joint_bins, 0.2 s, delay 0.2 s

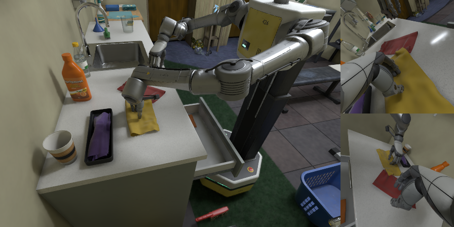R joints 38 59 -41 131 53 -67 30, 573 -179 1033, 4 3 -100, 76 65 5, 33, tips 15 26 134, 24 75 135, 6 75 135, -11 76 131. L joints 75 34 -77 64 118 -56 -60, 729 64 932, 0 -2 -100, 2 100 -2, 34, tips 15 -26 134, 24 -75 135, 6 -76 135, -12 -76 131. Torso joints 793. Base. Camera 780 729 1505, -23 -72 -66, -96 28 3

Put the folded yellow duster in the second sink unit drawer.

128 128 128 128 128 128 128 81 128 128 128 128 128 128 128 128 128 128 128 128 128 128 128 128 128 128 128 25 130 115 124 127 135 126 128 132 126 128 129 128 128 128 128 128
